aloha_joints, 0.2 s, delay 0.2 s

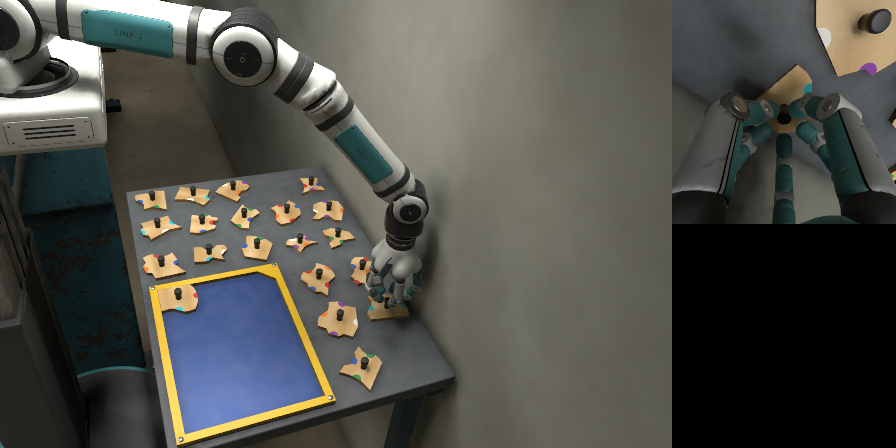R joints 20 87 50 0 43 -98, 681 -220 889, 0 0 -100, 20 98 0, 26, tips 0 -21 146, 20 -7 146, 12 17 146, -12 17 146, -20 -7 146. Torso joints 966. Base. Camera 219 -977 1751, 31 73 -62, 94 -32 9
[0.341, 1.517, 0.880, -0.001, 0.743, -1.713, 0.17, 0.000, -0.021, 0.146, 0.020, -0.007, 0.146, 0.012, 0.017, 0.146, -0.012, 0.017, 0.146, -0.020, -0.007, 0.146, 0.966, 0.000, 0.000, 0.000]

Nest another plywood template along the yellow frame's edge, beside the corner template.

[0.341, 1.560, 0.833, -0.001, 0.744, -1.712, 0.10, 0.000, -0.015, 0.146, 0.014, -0.004, 0.146, 0.009, 0.012, 0.147, -0.009, 0.012, 0.146, -0.013, -0.004, 0.146, 0.966, 0.000, 0.000, 0.000]
